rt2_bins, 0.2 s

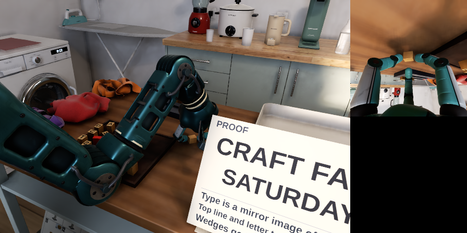R 571 -126 26, 45 28 -85, -11 96 27, 33, tips 0 -24 153, 22 12 152, -21 12 152. Base. Camera 1 -355 406, 79 39 -47, 45 -89 2

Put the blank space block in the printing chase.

0 128 128 128 128 128 128 213 128 132 128 125 126 128 131 126 128 128 128 128
